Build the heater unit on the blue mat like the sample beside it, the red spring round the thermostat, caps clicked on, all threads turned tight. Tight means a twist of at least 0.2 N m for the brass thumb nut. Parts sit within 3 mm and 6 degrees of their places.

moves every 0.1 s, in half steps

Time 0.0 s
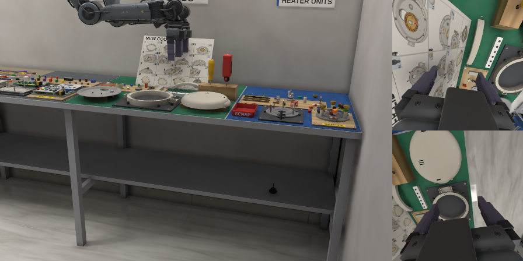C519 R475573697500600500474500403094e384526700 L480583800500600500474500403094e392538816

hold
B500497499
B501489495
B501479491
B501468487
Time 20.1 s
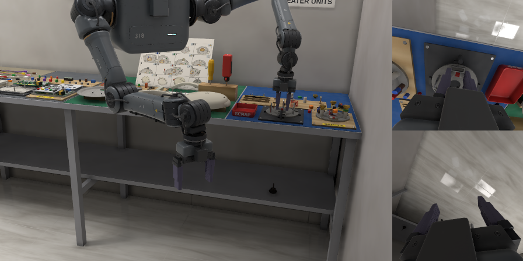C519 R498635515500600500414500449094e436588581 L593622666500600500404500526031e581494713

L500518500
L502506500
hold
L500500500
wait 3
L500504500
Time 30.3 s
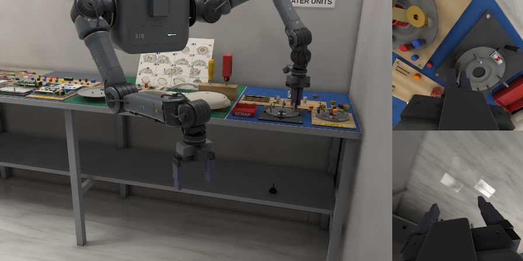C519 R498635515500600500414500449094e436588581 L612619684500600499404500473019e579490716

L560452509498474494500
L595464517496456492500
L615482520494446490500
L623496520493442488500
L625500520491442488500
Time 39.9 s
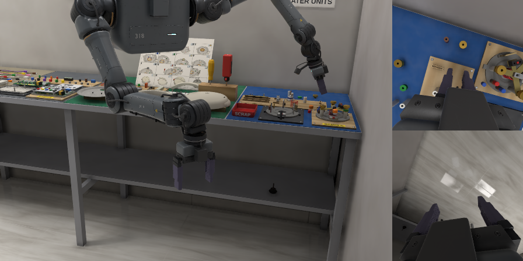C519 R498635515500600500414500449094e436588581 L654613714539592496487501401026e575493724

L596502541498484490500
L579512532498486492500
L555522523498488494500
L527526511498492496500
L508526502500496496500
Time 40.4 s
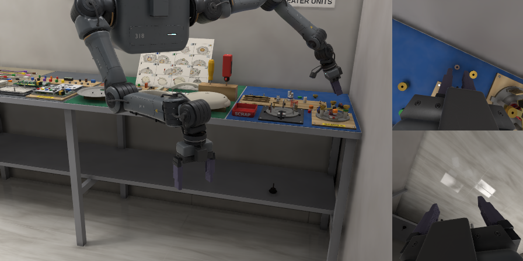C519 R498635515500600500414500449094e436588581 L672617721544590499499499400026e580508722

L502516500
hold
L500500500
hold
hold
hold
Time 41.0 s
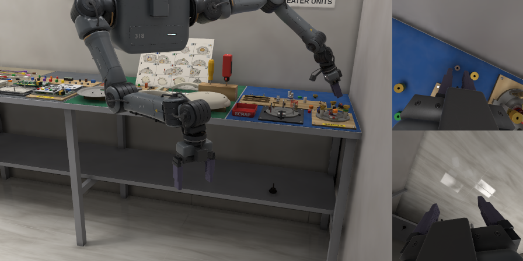C519 R498635515500600500414500449094e436588581 L672619721546589500500500400026e581509722

L506512500498518500500
L512526501498536500500
L516540501500534500500
L520544499500526500500
L518536495500516500500
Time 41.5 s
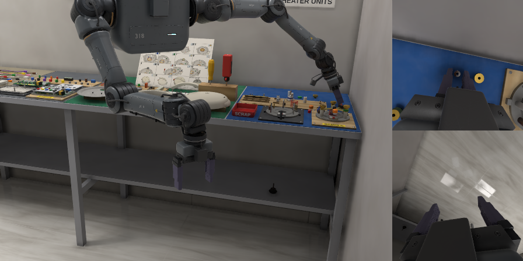C519 R498635515500600500414500449094e436588581 L676628721544589488475499403026e582520720

L512522497500504500482
L506510500
L502504500
hold
hold
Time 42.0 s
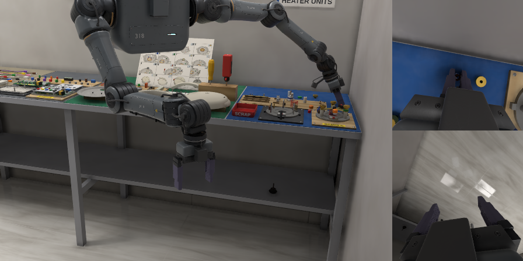C519 R498635515500600500414500449094e436588581 L678630721544589488474499403015e583525719

hold
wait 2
L500474500
L496448500502502500500
L484426495504510502500
L461422486506524506500
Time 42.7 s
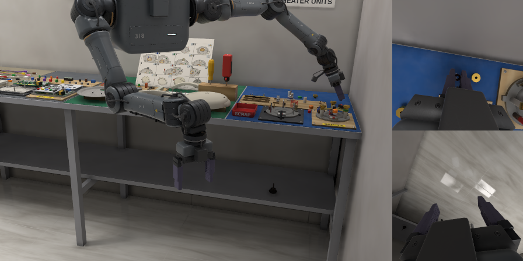C519 R498635515500600500414500449094e436588581 L676620720543589488471501404015e582514721

L425448474511546511500
L394484465515566517500
L378502460515576517500
L376502458511580517500e491436480
L376502460507580514500e493444474
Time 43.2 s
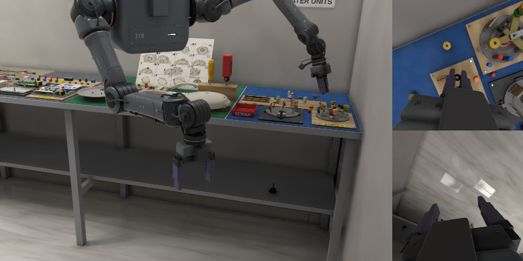C519 R498635515500600500414500449094e436588581 L648613711522595480422505438015e577492720

L376502460503580514500
L376502458497580514500
L376500458493580512500
L376500460490582509500
L378500460488580509500e504476464
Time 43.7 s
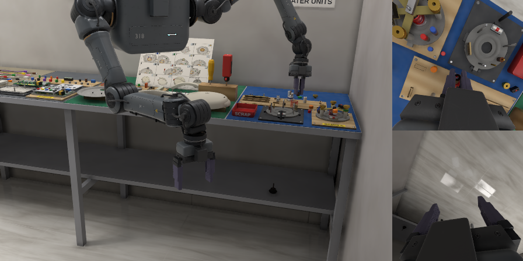C519 R498635515500600500414500449094e436588581 L614613700494596472400496509015e575480713

L386500462484574507500e506482464
L398502465482566505500
L417506474482554505500
L441512483484544505500
L468520490488532503500
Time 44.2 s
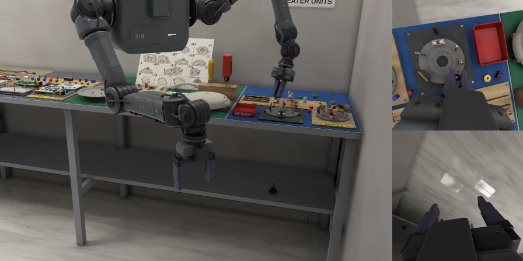C519 R498635515500600500414500449094e436588581 L589614692471590468422498563015e577479706

L488522495492520502500
L498516500496510500500
L500506502500504500500
hold
hold
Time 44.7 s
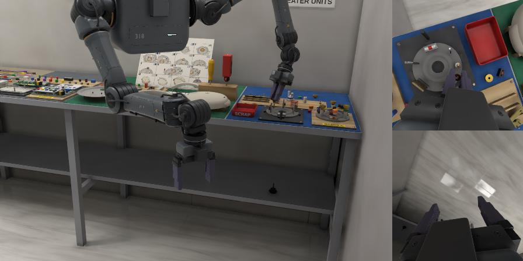C519 R498635515500600500414500449094e436588581 L588618692468589468429499570015e579482706

L502502500
L502506500
L502510502
L500510502
L500508500
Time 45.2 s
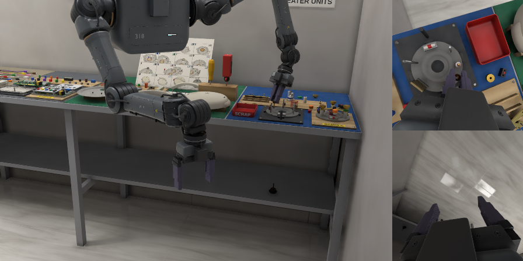C519 R498635515500600500414500449094e436588581 L588620692468589468429499570015e580484707

L500510500
L500508500
hold
hold
hold
L500512500
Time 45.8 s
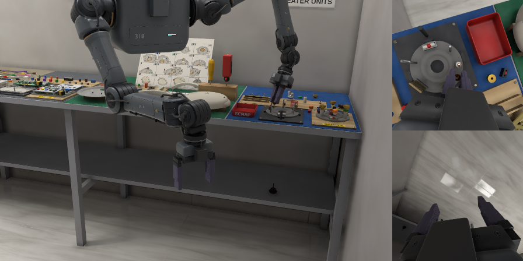C519 R498635515500600500414500449094e436588581 L588621692468589468429499570015e580485707

L500524500
L500522500
L500514500
L500508500
hold
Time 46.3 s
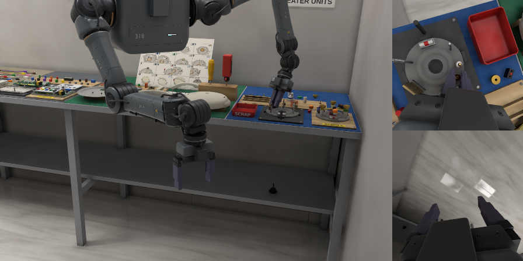C519 R498635515500600500414500449094e436588581 L588625692468589468429499570015e582489708

hold
hold
L500500500500500500510
L500500500500500500508
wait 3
L504500496498500500500
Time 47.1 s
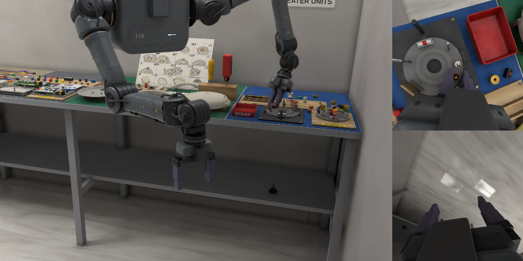C519 R498635515500600500414500449094e436588581 L587625692467589468429499570022e582489708

L504486496
L504460496
L516440499506492500500
L538432500514478501500e477440481
L564446497524460501500e483456483
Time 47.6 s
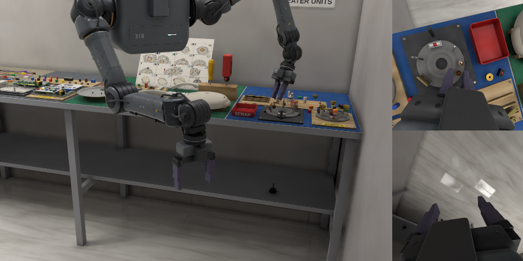C519 R498635515500600500414500449094e436588581 L592614692470590470423496564023e578479706

L594476495532442502500e496488492
L611498491536432500500
L615504492536428496500
L612502494532428494500
L608502495528428491500
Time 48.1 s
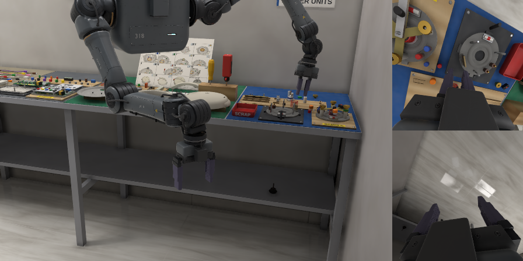C519 R498635515500600500414500449094e436588581 L621611690485598486401486503023e580481704

L598502495525434489500
L580506496521442489500e519532483
L552516499515454489500e517528485
L524524501510468491500
L508522500506480494500
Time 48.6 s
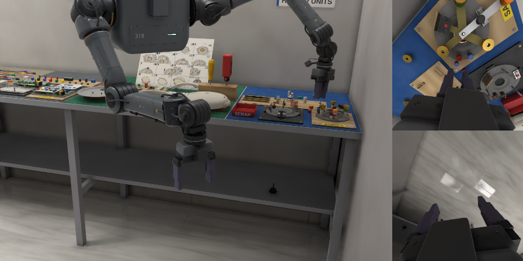C519 R498635515500600500414500449094e436588581 L639614689499600499411498454023e585490701

L502514500
L500506500500498498500
L500500500
hold
hold
hold
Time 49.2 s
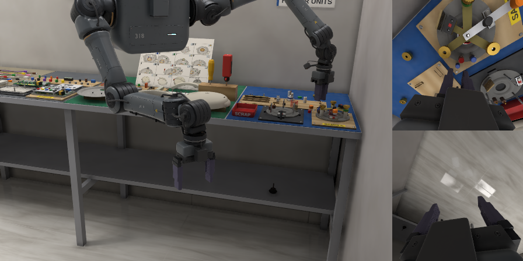C519 R498635515500600500414500449094e436588581 L640616689500600500413500450023e585491701

L500520500
L500540500
L498548500
L500546500
L500536502
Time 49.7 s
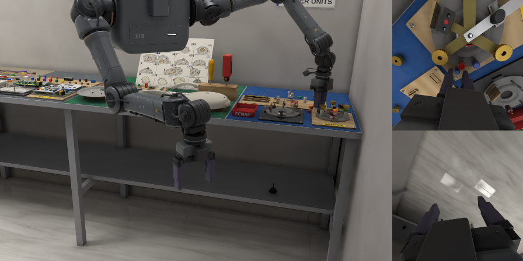C519 R498635515500600500414500449094e436588581 L640625689500600500413500450023e587499702

L500522502
L502508500
hold
hold
L500500500500500500484
hold
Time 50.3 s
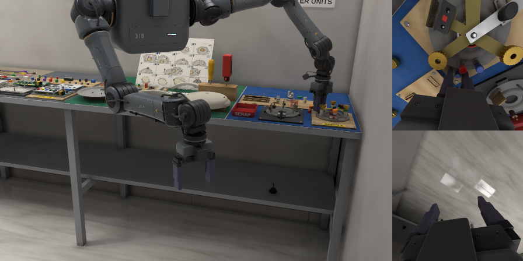C519 R498635515500600500414500449094e436588581 L640628689500600500413500450023e588502702

hold
hold
hold
hold
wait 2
L500476498
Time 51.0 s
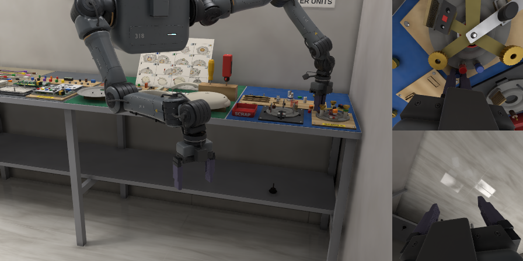C519 R498635515500600500414500449094e436588581 L639628689500600500413500450013e588502702

L496450498e488452497
L474432499500496500500e478426499
L440432499500492502500
L408458499500488502500
L386486500500486502500
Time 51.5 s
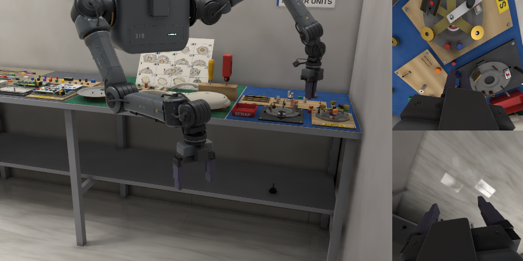C519 R498635515500600500414500449094e436588581 L624613689500600499417500444013e581484705

L378500498500486500500e469454517
L378500496500486500500e474460509
L380500496500486502500e476468509
L386502496500486502500e480476509
L404506497500488502500e488486507
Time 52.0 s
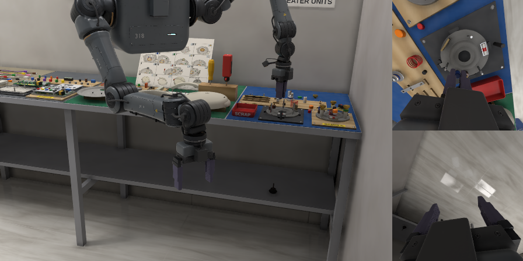C519 R498635515500600500414500449094e436588581 L592614688500600499426500433013e573473708

L426508496500490500500
L458518498500492500500
L486526499500494502500
L498518502
L500506500500500500500
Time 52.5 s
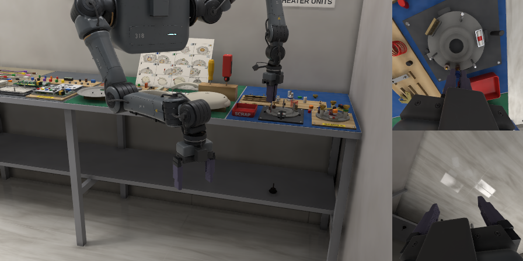C519 R498635515500600500414500449094e436588581 L584618688500600499430499429013e574476710

hold
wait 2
L500502500
L500506500
L500508498
L500508498
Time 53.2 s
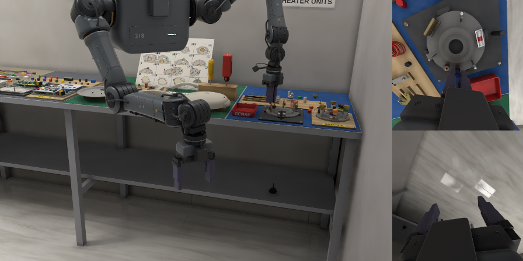C519 R498635515500600500414500449094e436588581 L584619688500600499429499429013e575477710

L500508500
L500508500
L500508500
L500508500
L500506500
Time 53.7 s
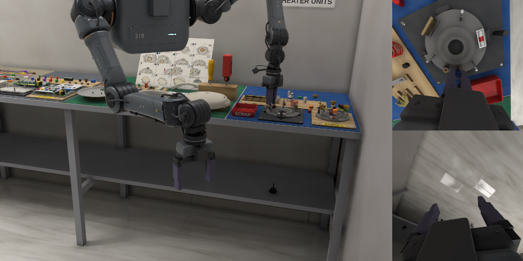C519 R498635515500600500414500449094e436588581 L584622688500600499429500429013e576480710

hold
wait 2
L500506500
L500510500
L500512500
L500516500
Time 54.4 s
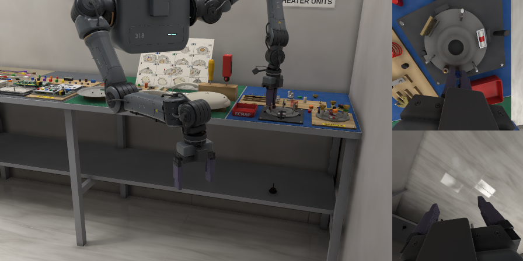C519 R498635515500600500414500449094e436588581 L584622688500600499429499429013e577481711

hold
hold
hold
L500508500
L500502500500500500510
L500502500500500500508
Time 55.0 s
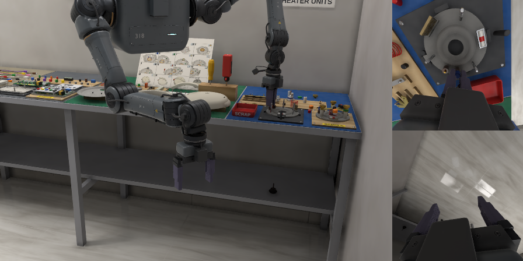C519 R498635515500600500414500449094e436588581 L584622688500600499429499429013e577481711

hold
hold
hold
hold
L502496500
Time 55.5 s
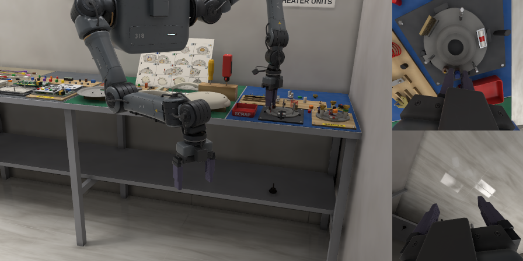C519 R498635515500600500414500449094e436588581 L584623688500600499429499429021e577481711

L502476500
L508458500500504500500
L536458502500526500500
L566470505500552500503e493476478
L588484506500566500500e507494472
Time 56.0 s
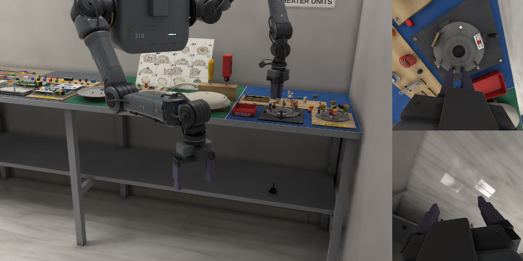C519 R498635515500600500414500449094e436588581 L592614688500600499416500445021e573473708

L598496507500572500500e517510473
L598500507500576500500e523518473
L598500507500576500500e523522473
L594500507500572500500e523524471
L584502506500564500500e523526471
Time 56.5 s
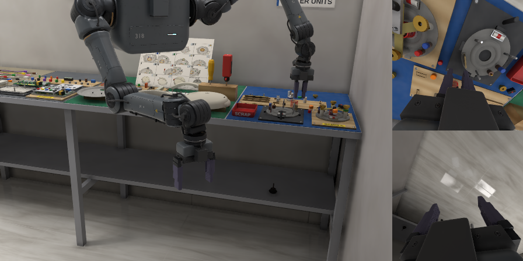C519 R498635515500600500414500449094e436588581 L618613690499600500401499512024e579478700

L568504505500554500500e519524477
L550508504500546498500e517524481
L528514501500532498500e513518487
L510518500500520500500e508514492
L500512500500510500500
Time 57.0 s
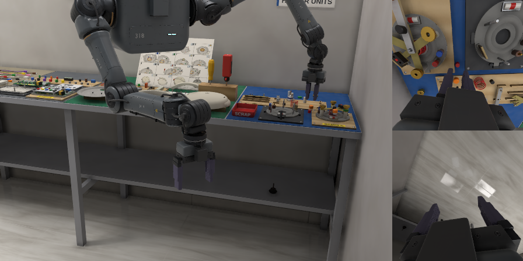C519 R498635515500600500414500449094e436588581 L630616691499600500413499549024e584484695

L500504500
hold
hold
hold
hold
L500520500
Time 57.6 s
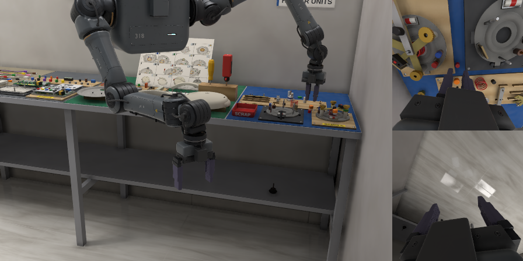C519 R498635515500600500414500449094e436588581 L630617691500600500413499550024e584485695

L500538500
L498548502
L500548500
L500536500
L500522500
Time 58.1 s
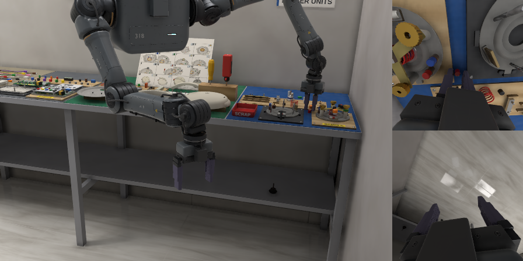C519 R498635515500600500414500449094e436588581 L630629691499600500413499549024e587494697

hold
hold
hold
L500500500500500500483
hold
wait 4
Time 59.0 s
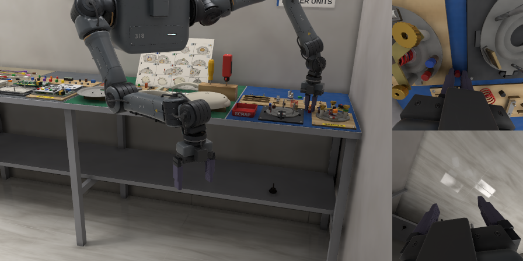C519 R498635515500600500414500449094e436588581 L630629691499600500413499549013e587495697

hold
hold
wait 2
L500476500
L498448500e487452489
L480424499e475428489
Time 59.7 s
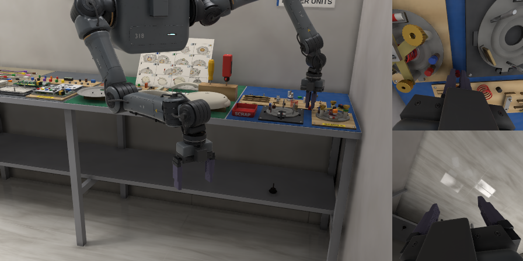C519 R498635515500600500414500449094e436588581 L630626691500600500413500550012e586490696

L454418502e460412496
L418448506e460426500
L390484507e468446502
L378500504e474460503
L384502504e478468503
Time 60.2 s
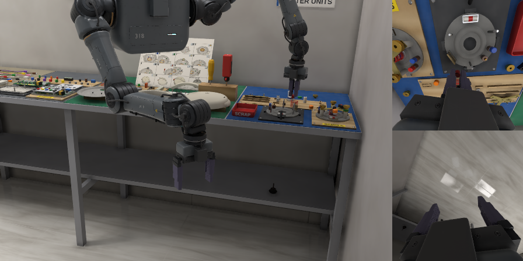C519 R498635515500600500414500449094e436588581 L606612692500600500413500549012e576472696

L402504505e486482503
L424510504e494494506
L458520502e506510506
L484526501e514522507
L498518500e512516505
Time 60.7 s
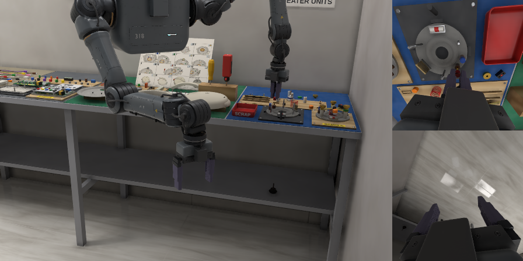C519 R498635515500600500414500449094e436588581 L589616693499600500413499549012e576472698

Le504506502
hold
L500500500
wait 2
L500502500
L500506500
L500510500
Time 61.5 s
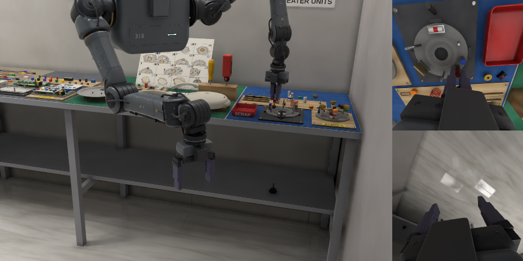C519 R498635515500600500414500449094e436588581 L589618693499600500413499549012e577473698

L500510500
L500510500
L502510502
L502508502
L500504500
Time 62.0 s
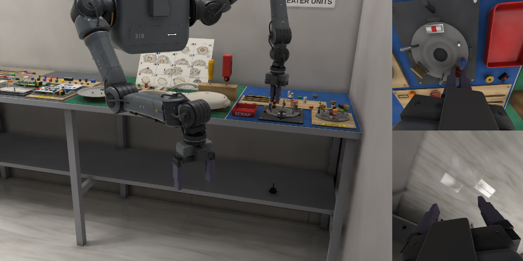C519 R498635515500600500414500449094e436588581 L589620693499600500413499549012e578476699

hold
hold
L500504500
L500510500
L500512500
L500514500
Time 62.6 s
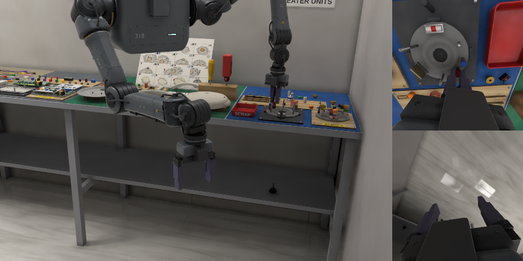C519 R498635515500600500414500449094e436588581 L589621693499600500413499549012e579477699

hold
hold
L500508500
L500504500500500498510
L500502500500500498509
